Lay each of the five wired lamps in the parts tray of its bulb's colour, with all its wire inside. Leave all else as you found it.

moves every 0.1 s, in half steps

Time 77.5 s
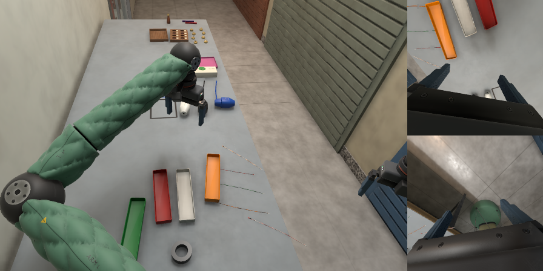C543 R635651353500600500590500456110e736613278 L490637420500600500410500544110e415618326

R500498498 L500496496
R500494498 L500494496
R502486496e495496508 L502486498e507482507
R502476496e495484506 L502476498e505472508
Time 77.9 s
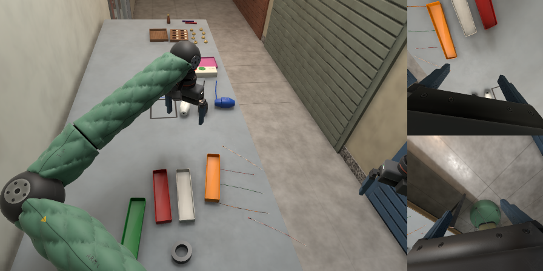C543 R635649353500600500590500455110e736612278 L490635421500600500410500544110e415618326

R500468496e495474508 L502464496e505462507
R500460496e495468508 L501458494e505456507
R500452498e493462507 L500450496e507450507
R500450498e493464507 L500450498e507452509
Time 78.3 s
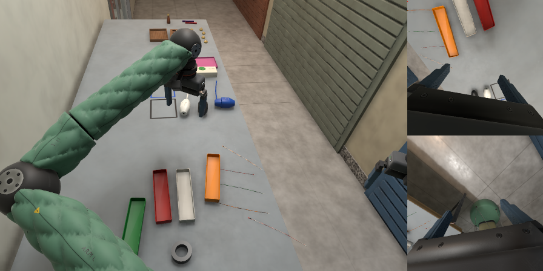C543 R635640353500600500590500456110e736604278 L490626420500600500410500544110e415610326

R500454498e495468510 L500452498e507454509
R502454498e495464508 L500452496e507452509
R502458496e495464508 L502458496e505454507
R500454496e495462508 L502454496e507450507
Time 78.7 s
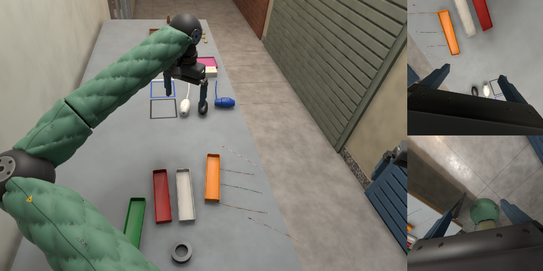C543 R635631353500600500590500456110e736595278 L490617420500600500410500544110e415601326

R500456496e495464510 L500456496e507452507
R500456498e495464510 L500454496e507452507
R500458498e495466510 L500458498e507452507
R500458496e495466508 L502456498e507452509
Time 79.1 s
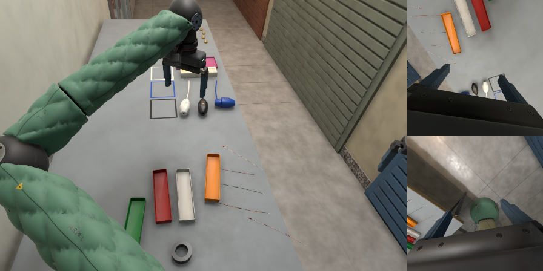C543 R635622353500600500590500456110e735586278 L490608420500600500410500544110e415592326

R502454496e495464508 L502454496e507450509
R502454496e495464508 L500454496e507450507
R500458496e493466509 L500456496e507454507
R500460498e493468509 L500458496e507456509
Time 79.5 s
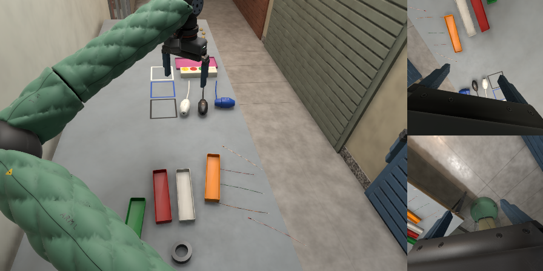C543 R635613352500600500590500456110e736577278 L490599420500600500410500544110e415583326

R500460498e493468509 L500458496e507454509
R500462496e495470510 L502462496e507456509
R500460496e495466510 L502458496e507452509
R502456496e495462508 L500454496e507448507
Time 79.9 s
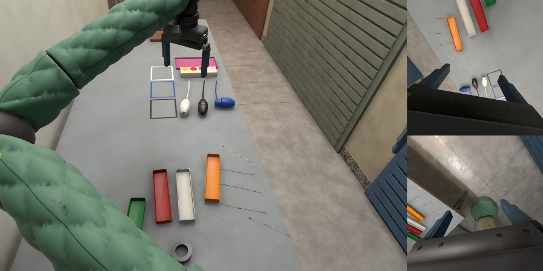C543 R635604353500600500590500456110e736568278 L490590420500600500410500544110e415574326

R500456496e493464507 L500454496e507452507
R500462496e493472509 L502462496e507458509
R500462498e493472509 L502460496e507456509
R502464498e495472510 L500462496e507458509
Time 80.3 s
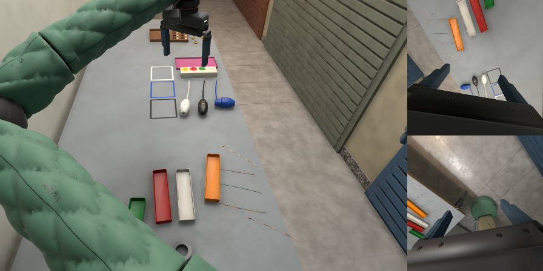C543 R635596353500600500590500456110e735560278 L490582420500600500410500544110e415566326

R502472496e495474510 L500470496e505460507
R500482496e495482510 L500482496e505468507
R500490496 L500490496
hold
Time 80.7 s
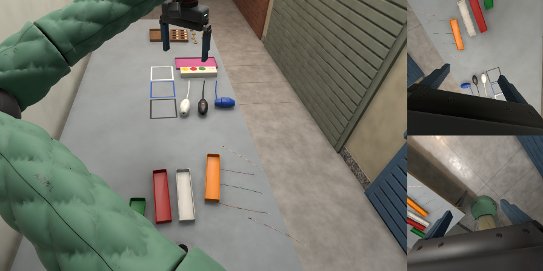C543 R635593352500600500590500456110e736555278 L490579420500600500410500544110e414561325

hold
hold
L502494496
hold
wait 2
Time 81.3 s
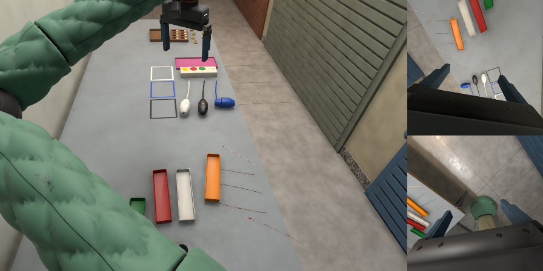C543 R635593353500600500590500456110e736555278 L490579420500600500410500544110e414561326

L502498496
hold
L502500496
L502500496
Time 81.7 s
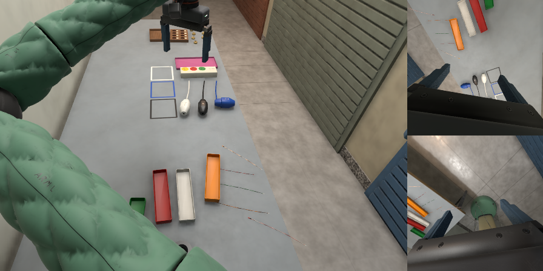C543 R635593353500600500590500456110e736555278 L491580420500600500410500544110e414561326

L504502496
L504502496
L504504496
L504504496500498498500
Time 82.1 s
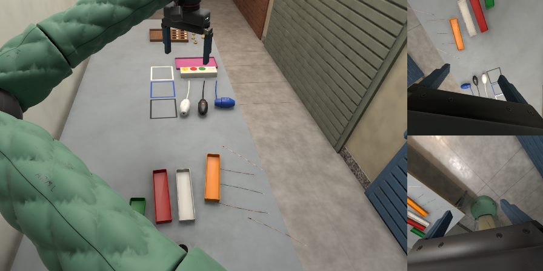C543 R635593353500600500590500456110e736555278 L491582420500600500410500544110e414562326

L506506497e509502513
L506506497e509502513
L506508497e509500513
L506508497
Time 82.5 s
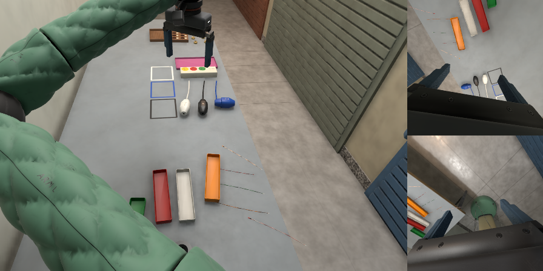C543 R635593353500600500590500456110e736555278 L493584421501600500410501543110e414564326

L506510497498498498500
L504510496
L504510496
L506512497e509504513
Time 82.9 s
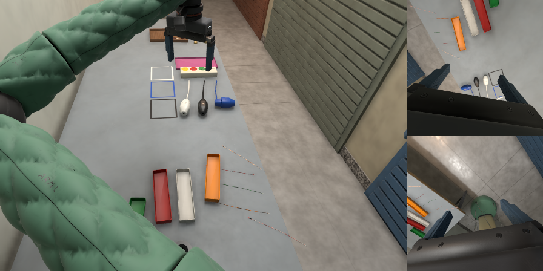C543 R635593353500600500590500456110e736555278 L493587421502600499410502543110e414565326

L508514495500498498500e509506513
L507516495e507506511
L506514497e507504511
L507514495500498500500e507504511
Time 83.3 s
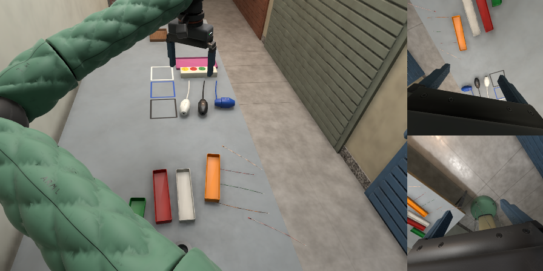C543 R635593353500600500590500456110e736555278 L495592420502600499409503542110e414567327

L508514495498498498500e507504511
L508516495498498498500e507504511
L507518495e507504511
L505518494500498498500e505506508
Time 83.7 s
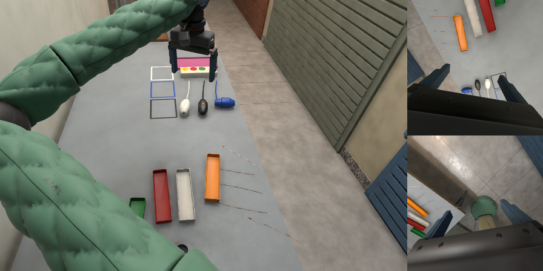C543 R635593353500600500590500456110e736555278 L496596420503600498409504540110e414570327

L505518494500496498500e505508508
L505518494e505508508
L507518493498498498500e505506508
L507520493498496498500e505506508
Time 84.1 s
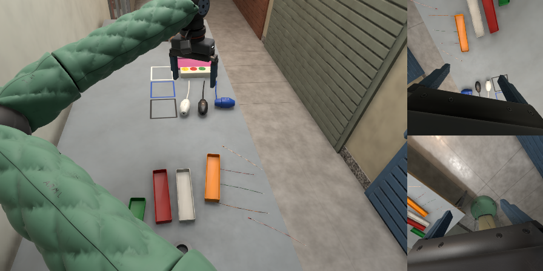C543 R635593353500600500590500456110e736555278 L497601419505600497408506538110e414572326

L505520492e505508508
L503520492500498498500e503510506
L503520492500496498500e503508506
L503520492500496498500e505506508
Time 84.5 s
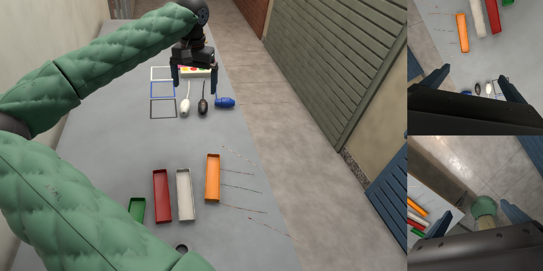C543 R635593353500600500590500456110e736555278 L498606418506600497407507535110e413575326

L503520492498496498500e503506506
L503520490e503508506
L503520490500496500500e501510506
L501520490500494500500e502508504
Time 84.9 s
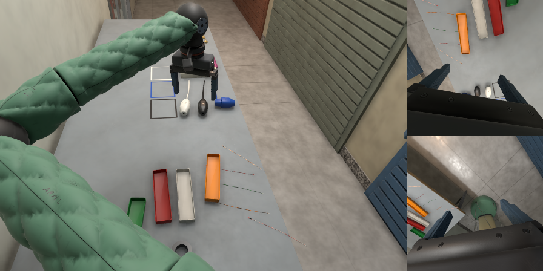C543 R635593353500600500590500456110e736555278 L498612417507600496406508532110e412577325

L499520490500494498500e500508504
L499520490500496498500e502508504
L501520490500496500500e502506504
L501518490500496500500e501506506
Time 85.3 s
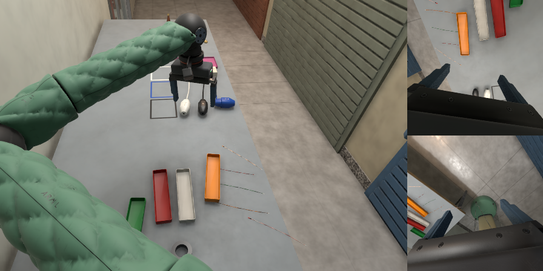C543 R635593353500600500590500456110e736555278 L498617416508600497405509529110e411579323

L499518490498496498500e500506504
L497520488498494498500e500506502
L497518488500494500500e500506502
L497518488500496500500e500506502
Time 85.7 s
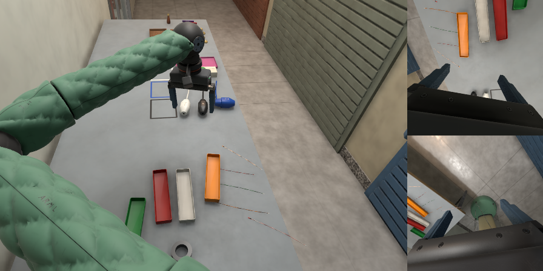C543 R635593353500600500590500456110e736555278 L497622414509600496404509525110e409580321

L497518488500496500500e502504504
L499516490500494500500e502504504
L497516490500494500500
L497516488500494500500
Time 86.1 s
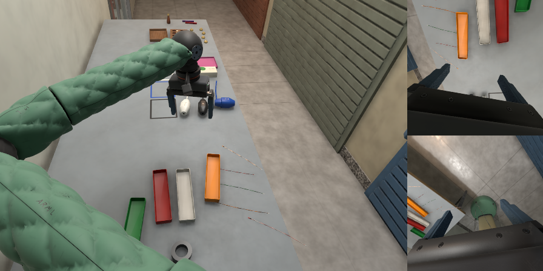C543 R635593353500600500590500456110e736556278 L496627412509600496403510521110e408581319

L495514488500494500500
L495514488500494500500
L495514488
L497512488502496502500
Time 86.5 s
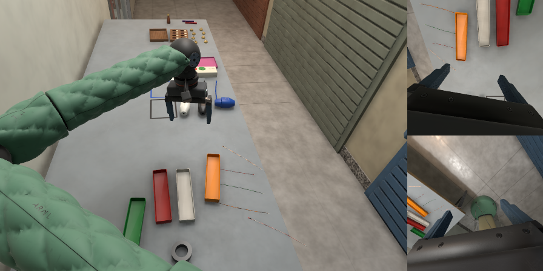C543 R635593353500600500590500456110e736556278 L495631410509600496402510518110e407582316

L497512488502494502500
L497512488500494500500e502494502
L495512488500494500500e502490502
L497512488e504498504
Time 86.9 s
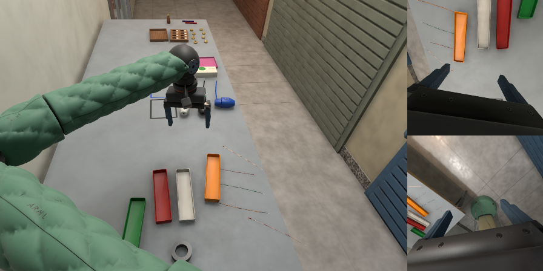C543 R635593353500600500590500456110e736555278 L494634408508600497401509513110e405581314

L497512488500496502500e503504506
L497508488502494502500e503502506
L499506488502496502500e501498506
L499508488500496502500e501500506
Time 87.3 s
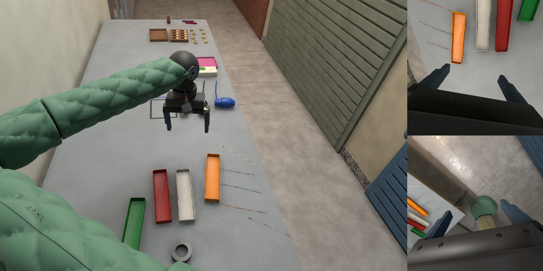C543 R635593353500600500590500456110e736555278 L493637406507600498401507510110e405581312

L499508490500496502500e503500506
L499508490502496502500
L499506488
L501506488502496502500
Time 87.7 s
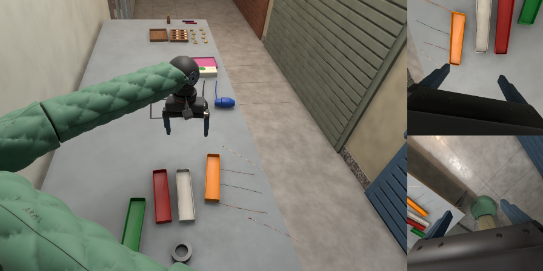C543 R635593353500600500590500456110e736555278 L493640404506600499400506507110e404581311

L501506488
L503506490500498502500
L503506490500496502500
L503506490
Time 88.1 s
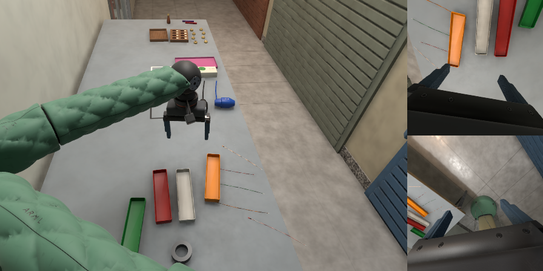C543 R635593353500600500590500456110e736555278 L493642402504600499400504505110e404581311

L503504490502498502500
L505504490502498502500
L507504489
L507506489502498502500
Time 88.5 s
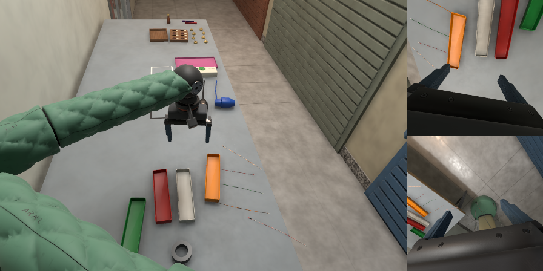C543 R635593353500600500590500456110e736555278 L494644401503600500400503504110e403581310

L507506491
L509504491
L509504491500498502500
L509506491
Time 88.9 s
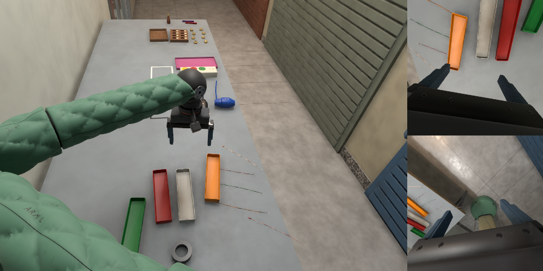C543 R635593353500600500590500456110e736555278 L496646399501600501400501502110e404581311

L511506491
L511504489502500502500
L511504489e507502515
L511504491e509502515
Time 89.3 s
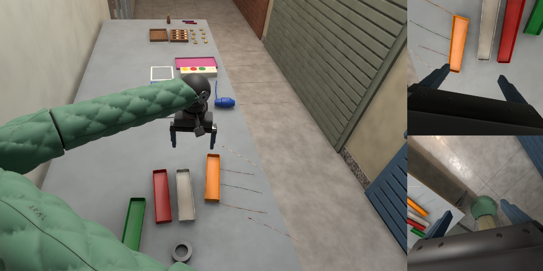C543 R635593353500600500590500456110e736555278 L498647398500600501400500502110e404581312

L513504491e509502517
L513504491e509502517
L513504491500500502500e509504517
L513506491e510504519
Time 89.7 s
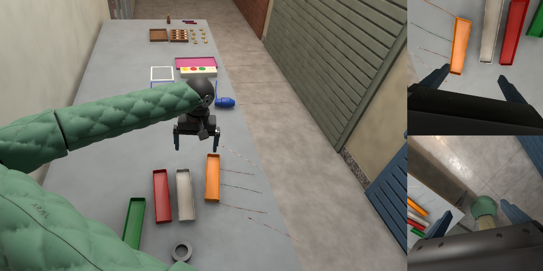C543 R635593353500600500590500456110e736555278 L501649396500600501400500502110e405582313

L515506491e509504517
L513504489e509504517
L513504489e509504515
L513504491e510496519
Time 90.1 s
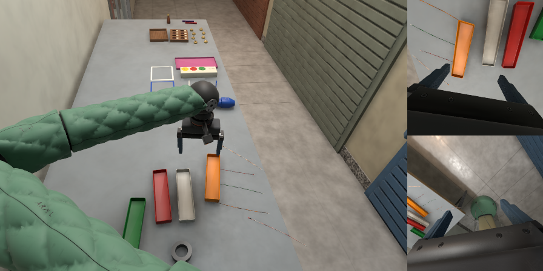C543 R635593353500600500590500456110e736555278 L504651395500600501400500502110e406582314

L513504491
L513506491500502500500
L513508491
L515504491
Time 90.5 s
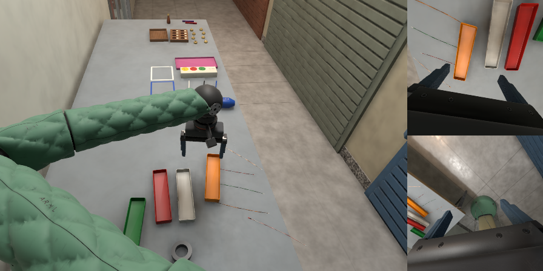C543 R635593353500600500590500456110e736555278 L506653393500600501400500503110e407582316

L515504491
L515504491
L513504491
L513504491500502500500
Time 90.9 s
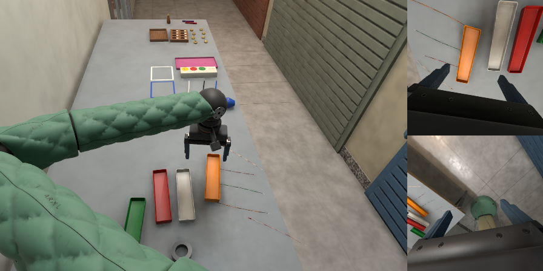C543 R635593353500600500590500456110e736555278 L509655392500600501400500503110e407582318

L513504491
L511504491
L511504491
L511502493
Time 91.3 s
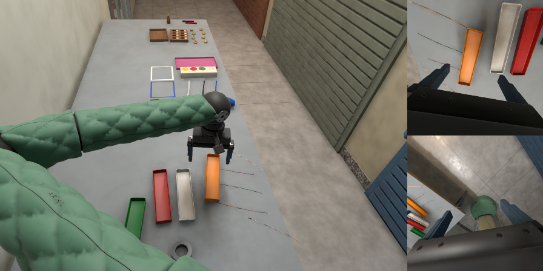C543 R635593353500600500590500456110e736555278 L512657391500600501400500504110e408582319

L511502493
L509502493500502500500
L509502493
L509502493
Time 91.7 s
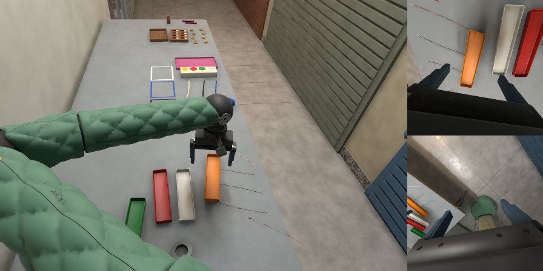C543 R635593353500600500590500456110e736555278 L513658390500600501400500505110e409582320

L509500493
L508500495
L507500495
L505500494498500500500
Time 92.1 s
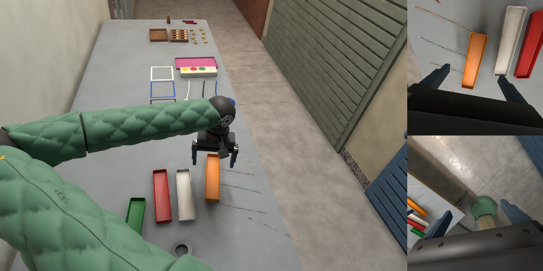C543 R635593353500600500590500456110e736555278 L515659389500600500400500505110e410583321

L505500494
L505498494
L504498496
L502498496
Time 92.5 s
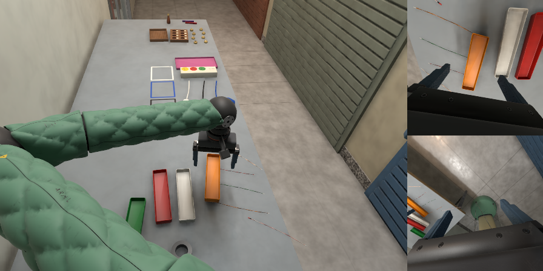C543 R635593353500600500590500456110e736555278 L516659389500600500400500505110e410583322

hold
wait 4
L500494496
L501492494
hold
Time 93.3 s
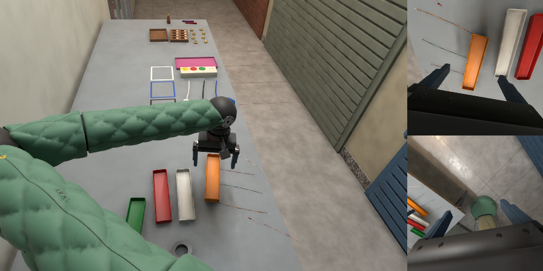C543 R635593353500600500590500456110e736555278 L516659388500600500400500505110e410583322

hold
hold
L502518504500502500460
L503538510500500500460
L505546514500500500460
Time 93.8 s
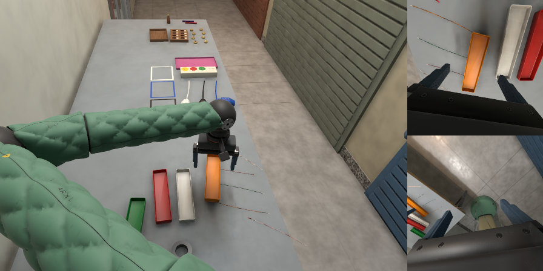C543 R635593352500600500590500456110e736555278 L516663389500600499400500505104e411583323

L505544514502500500462
L505550512
L503552510
L502542504
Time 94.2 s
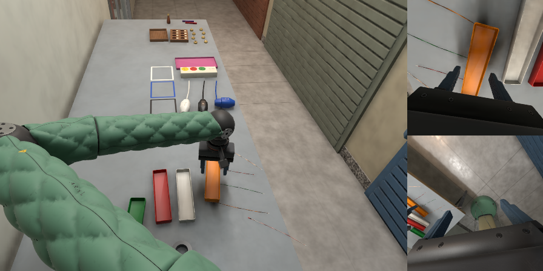C543 R635593353500600500590500456110e736555278 L517675393500600500400500505066e414586327

L502530500
L502518498
L500508498
L500500498
